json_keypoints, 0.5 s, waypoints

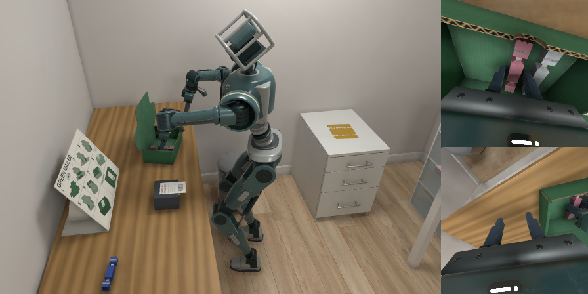R 394 -198 150, 24 2 -97, -5 100 1, 47. L 483 29 30, 25 0 -97, -5 100 -1, 38. Base. Camera -89 1559 1119, 13 -81 -56, -99 -16 -1
{"right": {"points": [364.7, -199.7, 266.1, 395.2, -230.9, 149.4, 392.0, -164.1, 149.9]}, "left": {"points": [453.5, 28.8, 146.2, 481.6, 58.3, 29.6, 484.6, 0.2, 30.2]}, "base": [0.0, 0.0, 0.000]}

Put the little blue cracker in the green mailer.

{"right": {"points": [364.1, -199.1, 266.6, 394.6, -230.4, 149.9, 391.4, -163.6, 150.3]}, "left": {"points": [446.1, 65.0, 235.8, 472.4, 97.5, 119.7, 481.2, 40.1, 120.1]}, "base": [-0.1, 0.1, 0.000]}
